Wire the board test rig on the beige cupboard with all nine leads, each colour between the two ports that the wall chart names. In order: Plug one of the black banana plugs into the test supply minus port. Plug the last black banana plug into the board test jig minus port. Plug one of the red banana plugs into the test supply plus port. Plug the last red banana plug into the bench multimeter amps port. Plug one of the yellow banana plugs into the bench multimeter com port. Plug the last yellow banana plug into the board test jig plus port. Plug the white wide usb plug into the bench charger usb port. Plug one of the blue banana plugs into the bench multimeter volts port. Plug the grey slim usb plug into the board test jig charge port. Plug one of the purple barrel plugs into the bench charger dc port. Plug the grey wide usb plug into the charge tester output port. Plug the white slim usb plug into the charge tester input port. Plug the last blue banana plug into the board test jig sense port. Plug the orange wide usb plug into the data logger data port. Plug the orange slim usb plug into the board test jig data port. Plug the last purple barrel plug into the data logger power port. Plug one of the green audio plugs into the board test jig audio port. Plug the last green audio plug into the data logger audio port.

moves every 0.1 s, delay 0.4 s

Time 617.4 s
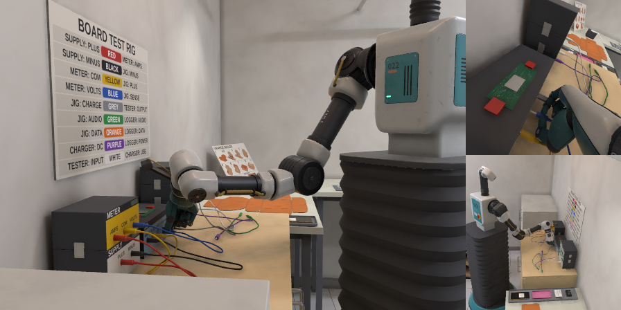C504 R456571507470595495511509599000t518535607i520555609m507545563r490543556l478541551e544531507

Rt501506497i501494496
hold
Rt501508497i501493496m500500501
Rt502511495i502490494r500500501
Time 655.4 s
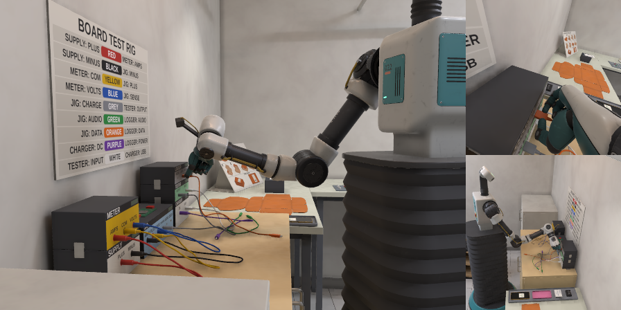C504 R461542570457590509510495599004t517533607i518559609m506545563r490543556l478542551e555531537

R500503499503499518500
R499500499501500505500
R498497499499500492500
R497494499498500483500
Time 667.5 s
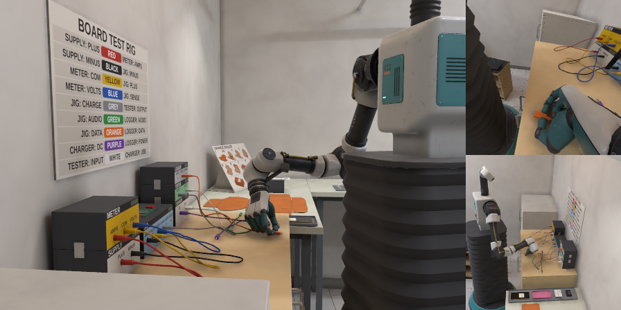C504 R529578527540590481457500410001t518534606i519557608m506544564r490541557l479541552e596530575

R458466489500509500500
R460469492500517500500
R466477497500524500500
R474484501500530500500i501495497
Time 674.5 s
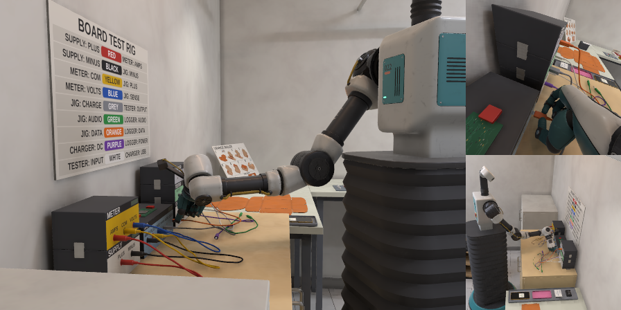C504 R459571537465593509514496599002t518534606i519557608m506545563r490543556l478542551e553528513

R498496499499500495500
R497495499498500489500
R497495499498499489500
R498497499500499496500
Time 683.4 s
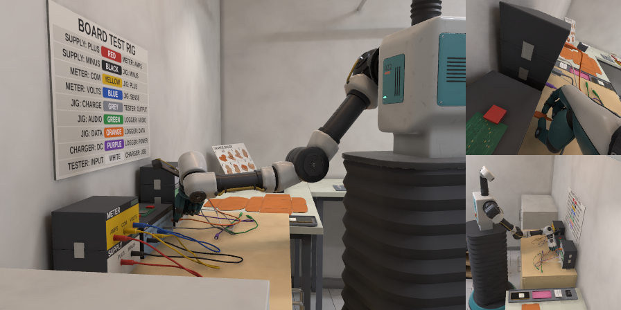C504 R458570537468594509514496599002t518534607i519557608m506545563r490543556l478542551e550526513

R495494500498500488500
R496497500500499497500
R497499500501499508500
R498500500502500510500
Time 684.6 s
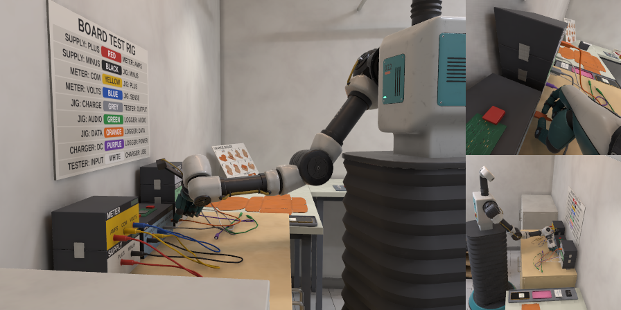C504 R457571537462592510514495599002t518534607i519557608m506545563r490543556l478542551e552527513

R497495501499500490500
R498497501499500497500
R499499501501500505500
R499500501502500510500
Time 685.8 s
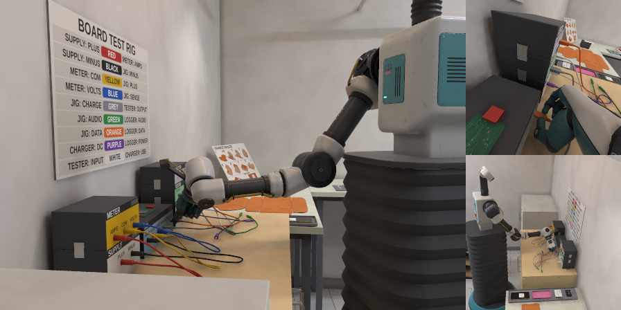C504 R457571537458590509514496599002t520534607i519557608m506545563r490543556l478542551e553528513

R499500500501500510500
R497498501500501500500
R496496501499501491500
R497496501499500495500
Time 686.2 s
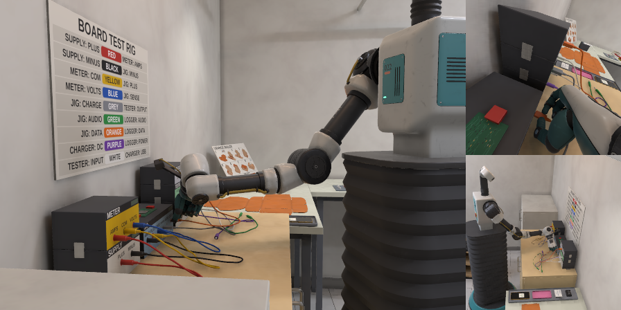C504 R457571537464593509513496599002t520534607i519557608m506545563r490543556l478542551e551527513

R498499500501500505500
R498500500501500508500
Rt502521488
hold
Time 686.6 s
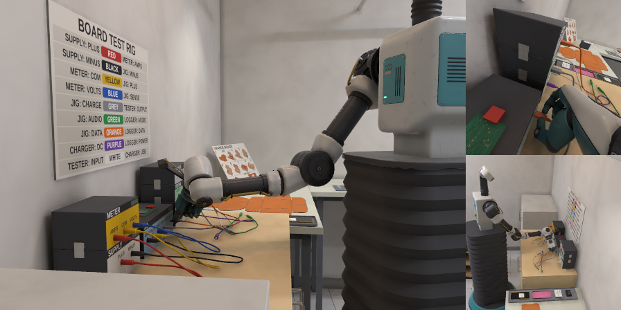C504 R457571537462592509514496599002t520534607i519557608m506545563r490543556l478542551e552527513

hold
R497497501500500497500
R497497502500500494500
R498497502500500498500
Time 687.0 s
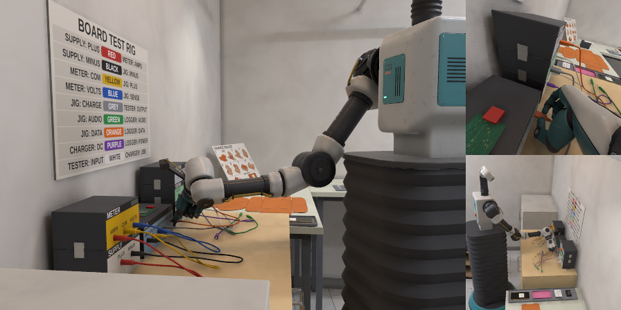C504 R457571537457590509514496599002t520534607i518557608m506545563r490543556l478542551e554528513

R498499501501500505500
R498499500500500503500
R498497500500500498500
R498498500500500498500
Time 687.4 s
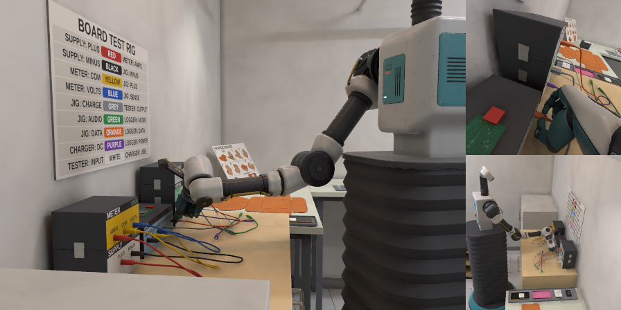C504 R457571537460591509514496599002t519534607i518557608m506545563r490543556l478542551e552527513

R498499500501500502500
R499499500501500504500
hold
hold
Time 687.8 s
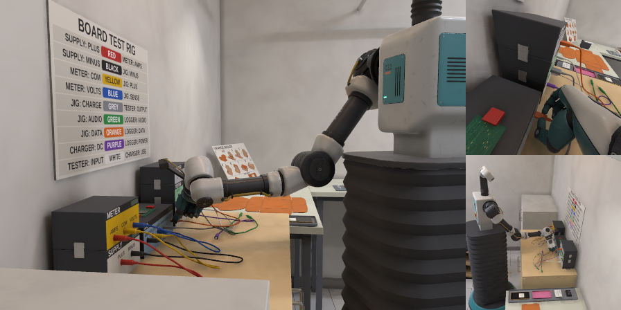C504 R457571537459591509514496599002t519534607i518557608m506545563r490543556l478542551e553528513

hold
R500499500t501511494i502490494
R501499500t500499500i500499500
R502500499t500498500i500502500
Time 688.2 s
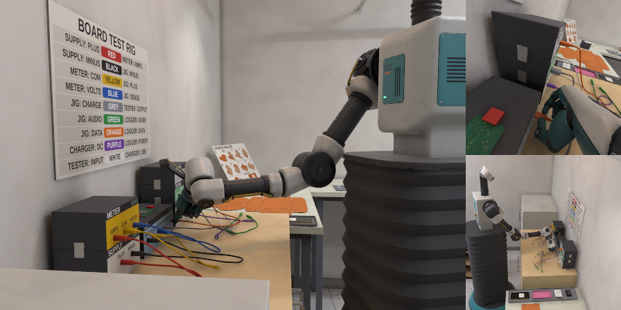C504 R457571537457590510514496599002t519534607i518557608m506545563r490543556l478542551e554529513

Rt500496500i499505500
R502498499t500495501i499505500
R502496499
R503492499t500500499i500503500m500499504r500498503l501499503
R504490498t499502499m500500506r500497504
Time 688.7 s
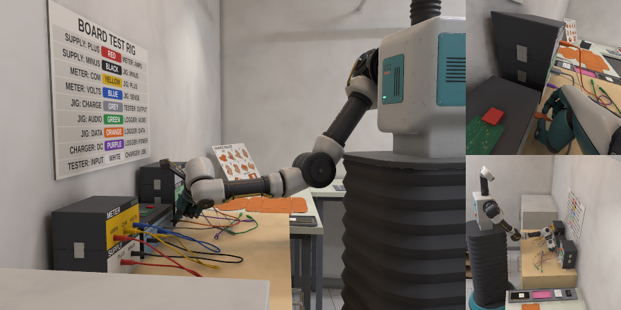C504 R457571537457590510514496599004t519532607i518558608m506545563r490543556l478542551e554529513

R507486498m500500507r500498506l501498506
R509485496m500500506
R506488489497498500500m500499505l500500503
R501493480494495500500r500500502l500500502
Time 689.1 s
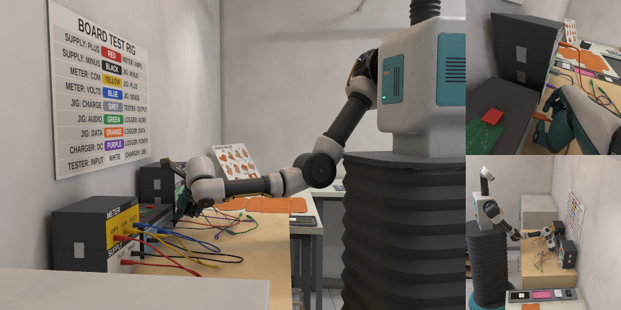C504 R457570537457590510514496599010t519529607i518563608m506544565r490542557l478541552e555529513

R496496473492493501500m500500502r500500502l500500502
R494497470492492501500r500500502
R494499470493492501500r500500502
R494500471494492500500r500500502l501500501
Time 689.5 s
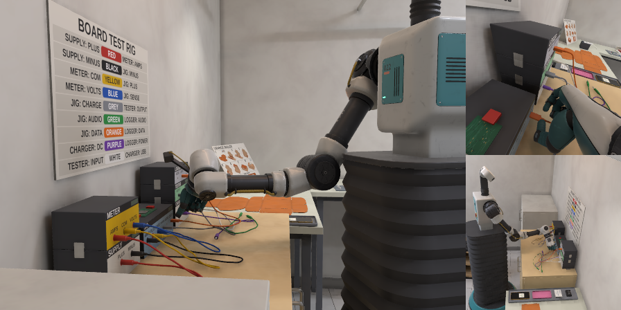C504 R460566535457590507512498599008t518530607i518564608m506543573r490540562l478540557e557530512

R495503477495493500500
R496504484496495500500
R498503492498497500500
hold
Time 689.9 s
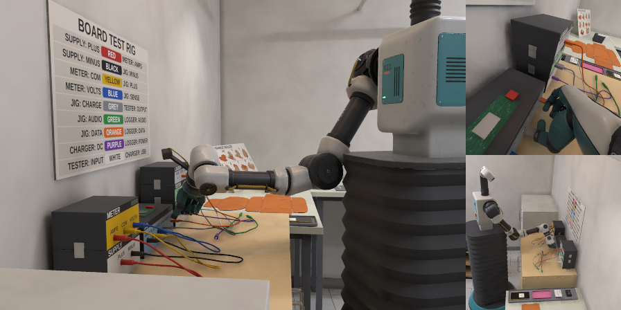C504 R457566524456590494502508600008t518530607i518564608m506543574r490540565l478539559e557530508

hold
hold
R500503499501500501500
R500507499502500501500
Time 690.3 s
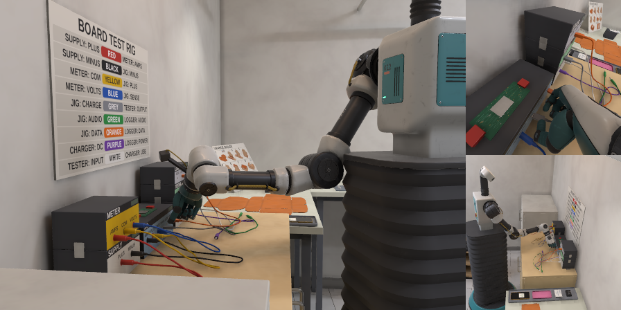C504 R455567518457589488496512599008t518530607i518564608m506544574r490540566l479539560e557529506

R499510499503500500500
R500508499
R500504499
hold
hold
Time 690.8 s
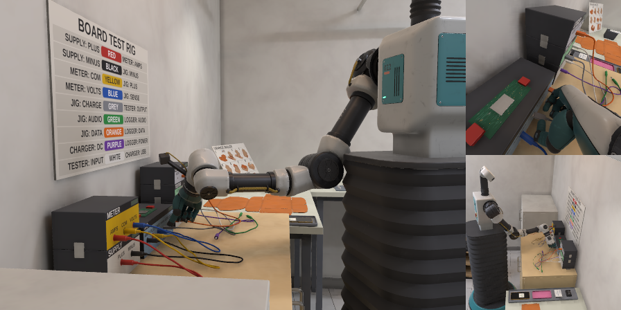C504 R455569518456589489496511599008t518530607i518564608m506544574r490540566l479539560e557529506

R501498500t500505500i501494500
hold
hold
Rt500498499i500494499
Rt500500498i500497498
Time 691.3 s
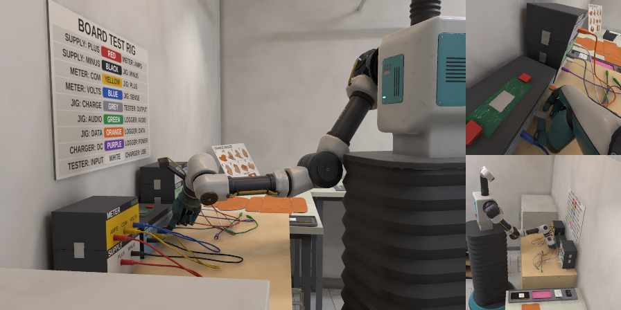C504 R455572518457590490496509600008t518530607i518564608m506544574r490540566l479539560e557528506

Rt501504497i501494497m500500498r500500498l500500498
Rt501509495i502493495m500500497r500500497
Rm500500497l500500497
Rt500509497i501490495m500500497r500500497
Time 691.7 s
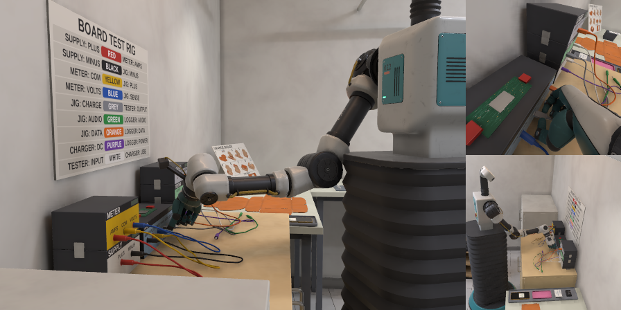C504 R455571518457590490496509600003t518533607i519558609m506544574r490540566l479539560e556528506

Rm500500497r500500497l501500498
Rm500500497r500500497l501501498
Ri502490494m500500497r500500497l501501498
hold
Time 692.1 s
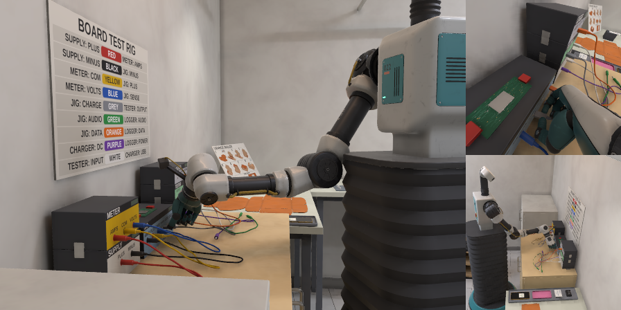C504 R455572518457590490496509600001t518534605i519557608m507544571r490540564l479539557e556528506

Rm500500497r500501497l500500498
hold
Rm500500497l500500498
R501499498500503501500t501513493i503485490m500501498r499501499l500501499
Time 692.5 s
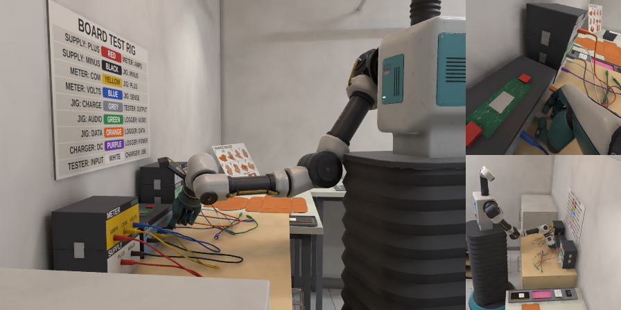C504 R455571518457590490496509600001t518534606i518557609m507544567r490540560l479540554e556528506

R501499497499509503500t502518490i504481486l500501499
R502500495498514505500r499501499
R501499494497516506500t502519490i504479485r500501499l500501499
R501499495498514502500
R500497496498508496500r500501499
R500498498499503498500
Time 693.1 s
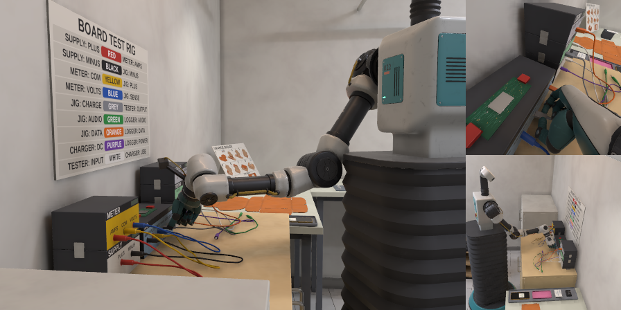C504 R455572518455589492501510600001t518535606i519557609m507544563r490542557l479541552e556528505

R500500499501500507500
R500501499502500510500
R500499499500499503500
R499497499499499494500
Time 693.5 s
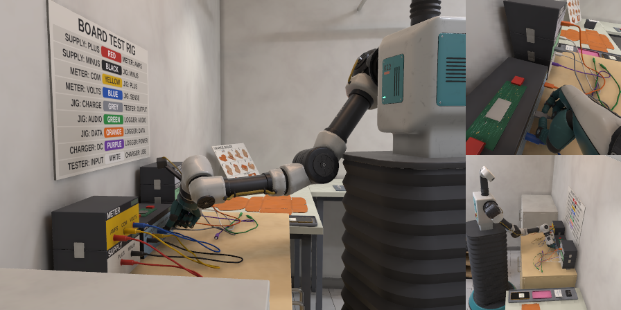C504 R455572517452588497518512598000t517536606i518558609m507545563r490542556l478542551e552525503

R499496499499500489500
R499497499500500495500i505479483
R499499499501500506500
R499500499
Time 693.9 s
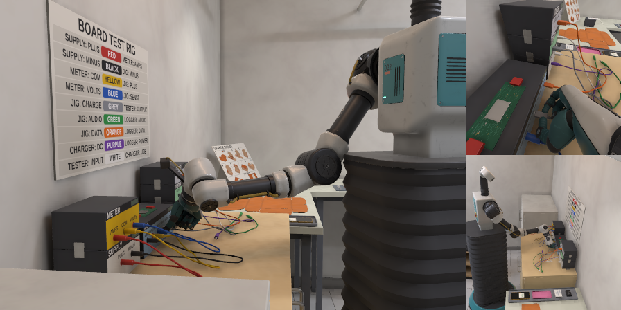C504 R454572517447584498517513598000t517536606i518558609m507545563r490543556l478542551e554526503

R498497499500499499500
R498497499499499494500
R498497499500500498500
R498499499501500504500
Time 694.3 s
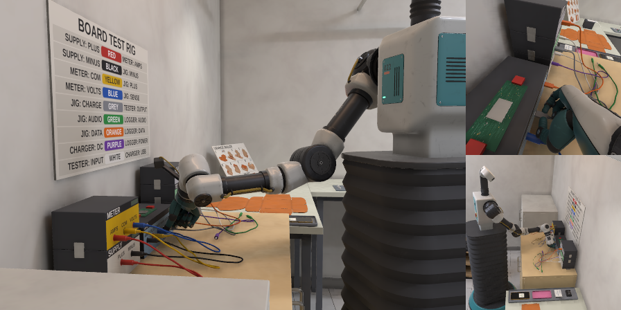C504 R454572517452588497518513597000t517536606i518558609m507545563r490543556l478542551e552524503

hold
hold
Rt503517491
hold
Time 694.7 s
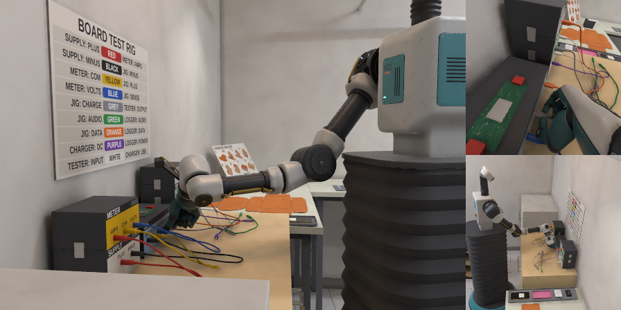C504 R454572517453588497518513597000t517536606i518558609m507545563r490543556l478542551e552524504

hold
R497495499500499494500
R497494499499499489500
R497494499500500495500
R498497498501500506500
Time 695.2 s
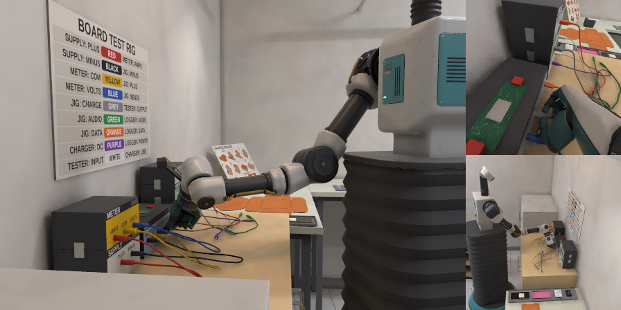C504 R454572517450586497518513598000t517536606i518558609m507545563r490543556l478542551e553525504

R499500498502500514500
R499500498502499515500
R498498499501499505500
R497495499499499494500
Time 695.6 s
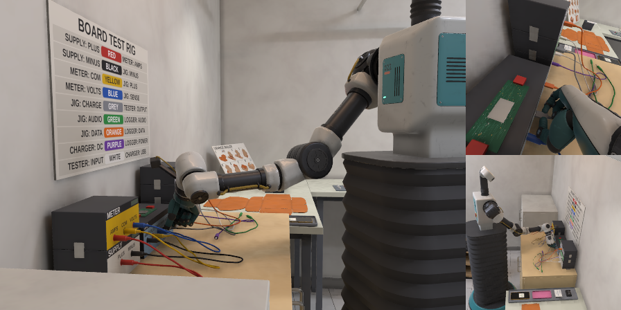C504 R454572517456590497519512597000t516536606i518558609m507545563r490543556l478542551e549522504

R497493499498500485500
R496493499498500485500
R497495499500500495500i505478482
R498498499502499508500
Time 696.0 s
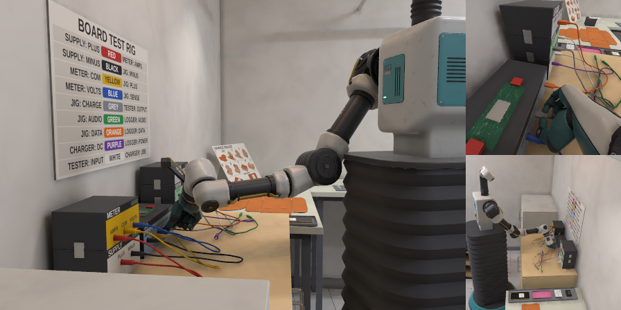C504 R454572517446584498517513598000t517536606i518558609m507545563r490543556l478542551e555526503

R499500498502499516500
R499500498502499516500
R498498498501499506500
R497496499500499495500
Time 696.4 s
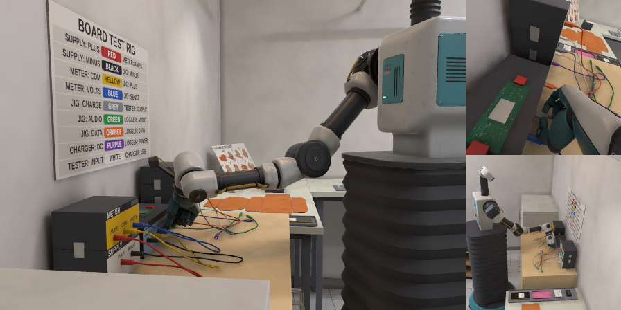C504 R454572517458591497519513597000t516536606i518558609m507545563r490543556l478542551e548521504

R497494499499500487500
R497493499498500486500t503516492i505478482
R497495499499499494500
R498497499501499505500
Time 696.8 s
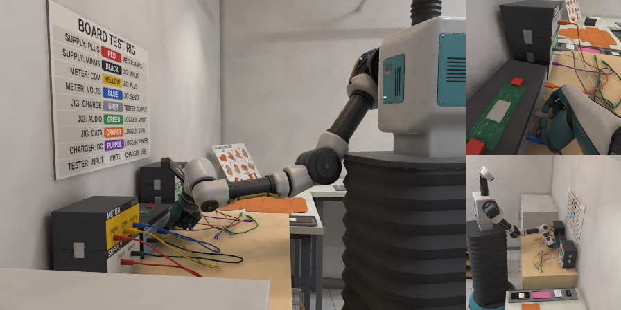C504 R454572517446584498517513598000t517536606i518558609m507545563r490543556l478542551e555526503

R498499499502499512500
R498499498502499513500
R498498498501499506500
R497497499500500500500
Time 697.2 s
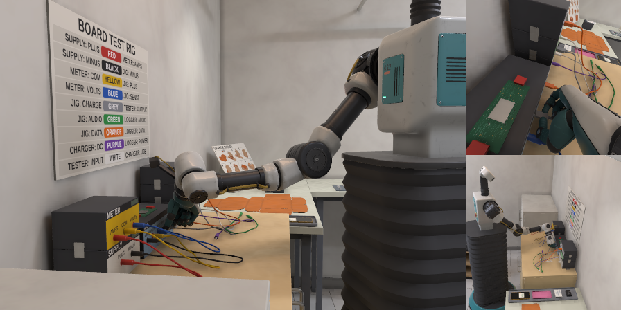C504 R454572517457590496519513597000t517536606i518557609m507545563r490543556l478542551e549522504

R497496499500500497500
hold
R497496499500499500500
hold
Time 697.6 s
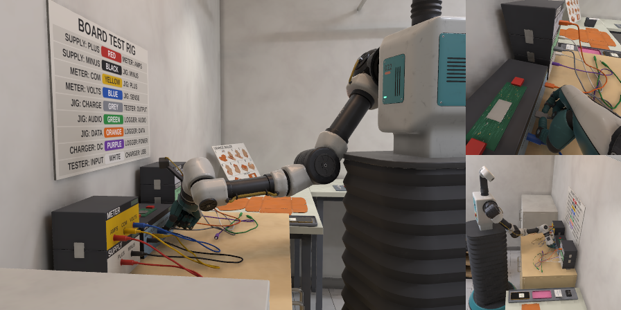C504 R454572517447585498517513598000t517536606i518557609m507545563r490543556l478542551e554526504

hold
R497495499500499495500
R497494499499499491500
R497495499500500496500
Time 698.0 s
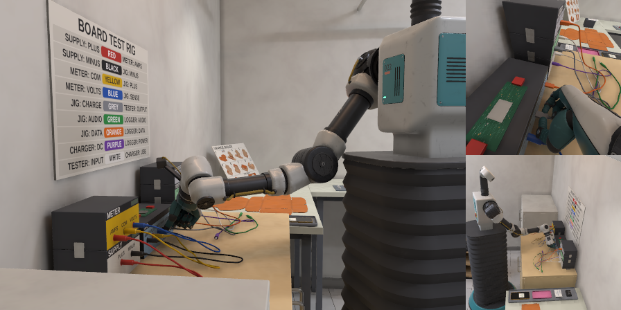C504 R454572517450586498518513598000t517536606i518557609m507545563r490543556l478542551e552525503

R497498499501500507500
R498499499502499515500
R498499499502499515500
R497498499501499505500
